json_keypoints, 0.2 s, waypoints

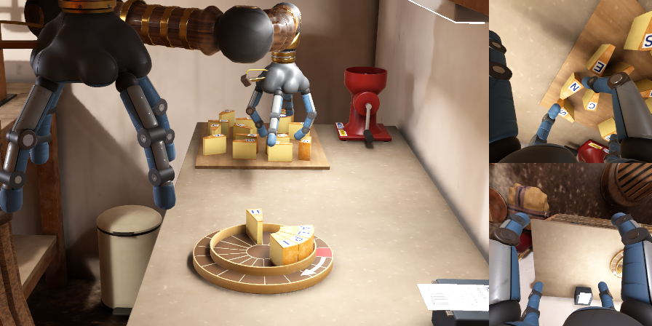R 757 -199 311, 0 0 -100, 0 100 0, 195, tips 0 -110 179, 109 0 179, 0 109 179, -109 0 179. L 339 716 87, 0 0 -100, -89 -46 0, 68, tips 0 44 179, 145 0 159, 0 -44 179, -146 0 157. Base. Camera 1370 -680 573, -60 73 -31, 77 64 1
{"right": {"points": [757.0, -198.9, 430.7, 756.7, -306.6, 310.7, 756.7, -91.2, 310.7], "thumb": [0.0, -109.6, 178.9], "index": [109.4, 0.0, 179.0], "middle": [0.0, 109.4, 179.0], "ring": [-109.4, 0.0, 179.0]}, "left": {"points": [339.3, 716.4, 206.6, 299.7, 695.7, 86.8, 377.8, 736.4, 86.3], "thumb": [0.0, 43.8, 178.8], "index": [144.5, 0.0, 159.0], "middle": [0.3, -43.8, 178.5], "ring": [-146.0, 0.0, 157.4]}, "base": [0.0, 0.0, 0.000]}

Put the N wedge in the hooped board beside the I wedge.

{"right": {"points": [756.8, -198.9, 430.7, 756.7, -306.5, 310.6, 756.7, -91.1, 310.8]}, "left": {"points": [339.4, 716.7, 194.6, 299.9, 696.0, 74.9, 377.7, 736.6, 74.4], "thumb": [0.0, 43.9, 178.8], "index": [146.5, 0.0, 157.1], "middle": [0.3, -43.9, 178.5]}}
